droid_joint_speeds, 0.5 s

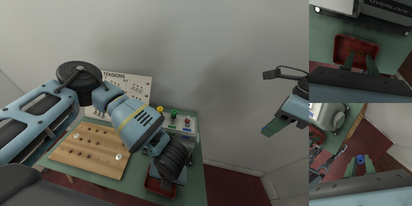R joints 125 55 -74 113 102 -107 -168, 448 -267 251, 1 0 -100, 75 -66 0, 25. L joints 125 8 -114 122 83 -66 114, 314 1 20, 0 0 -100, 0 -100 0, 35. Torso joints 387. Base. Head 13 41. Camera 203 19 505, 73 17 -66, 23 -97 0

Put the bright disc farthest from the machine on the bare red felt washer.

[0.01, 0.00, 0.01, 0.00, 0.01, -0.01, 0.00, 0.83, 0.20, 0.37, 0.01, 0.27, 0.11, -0.02, -0.25, 0.68, -0.004, 0.000, 0.000, 0.000, 0.00, 0.00]
